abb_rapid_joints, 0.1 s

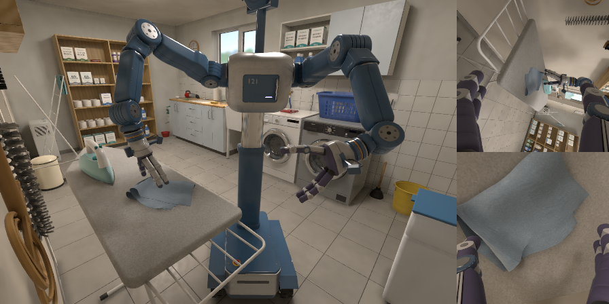R joints 132 45 93 -28 -41 -55, 495 -408 958, -3 22 -97, 73 67 13, 126, tips 0 -81 143, 12 89 139, -12 89 139. L joints 109 3 68 74 -71 43, 652 37 1052, 5 -91 -40, 1 -40 91, 126, tips 0 76 146, 12 -74 147, -12 -74 147. Torso joints 838. Camera 1152 -136 1296, -94 -1 -34, -1 100 0
T_ROB_R: MoveAbsJ [131.5,44.9,93.4,-27.6,-40.6,-55.4], vmax, fine, tool0;
T_ROB_R: g_MoveTo 126.1;
T_ROB_R: Set_thumb [0.0,-80.8,142.6];
T_ROB_R: Set_index [11.5,89.5,138.6];
T_ROB_R: Set_middle [-11.5,89.4,138.9];
T_ROB_L: MoveAbsJ [109.1,3.1,67.5,73.5,-71.3,42.6], vmax, fine, tool0;
T_ROB_L: g_MoveTo 126.1;
T_ROB_L: Set_thumb [0.0,75.6,145.6];
T_ROB_L: Set_index [11.5,-74.0,146.6];
T_ROB_L: Set_middle [-11.5,-74.0,146.6];
Set_torso [837.7];

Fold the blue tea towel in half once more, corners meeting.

T_ROB_R: MoveAbsJ [127.8,42.9,91.5,-22.6,-38.5,-59.5], vmax, fine, tool0;
T_ROB_R: Set_thumb [0.0,-80.6,142.7];
T_ROB_R: Set_index [11.5,89.6,138.5];
T_ROB_R: Set_middle [-11.5,88.9,139.2];
T_ROB_L: MoveAbsJ [109.0,3.1,67.4,73.5,-71.3,42.7], vmax, fine, tool0;
T_ROB_L: Set_thumb [0.0,75.2,145.0];
T_ROB_L: Set_index [11.5,-73.5,146.6];
T_ROB_L: Set_middle [-11.5,-73.5,146.6];
